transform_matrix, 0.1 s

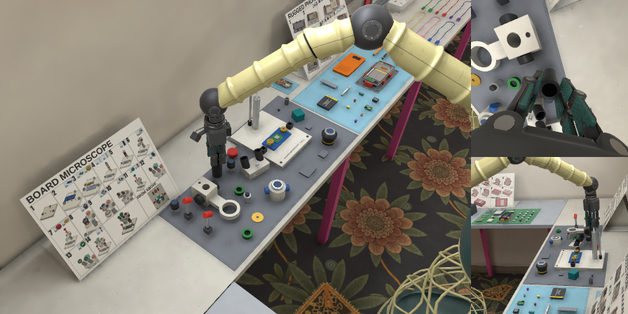R 943 -211 106, 0 0 -100, 45 -89 0, 34. Camera 677 793 1204, 13 -67 -73, -98 -20 0
matrix: 0.891 0.453 -0.002 0.943 0.453 -0.891 0.000 -0.211 -0.002 -0.001 -1.000 0.106; gripper: 0.034

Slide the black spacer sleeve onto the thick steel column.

matrix: 0.839 0.544 -0.002 0.938 0.544 -0.839 0.000 -0.226 -0.002 -0.001 -1.000 0.149; gripper: 0.028
